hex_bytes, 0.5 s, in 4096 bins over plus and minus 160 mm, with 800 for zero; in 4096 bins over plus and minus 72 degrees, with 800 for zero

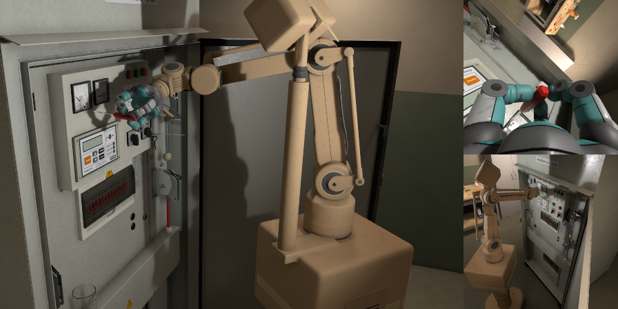R -268 264 1130, -46 38 -81, -4 -91 -41, 21, tips 0 -22 107, 18 10 107, -17 10 107. Camera 920, 1 31 95, 100 -3 0

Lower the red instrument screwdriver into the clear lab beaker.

8D55957DB6E87A4AEAF4E800800800800800800800800800
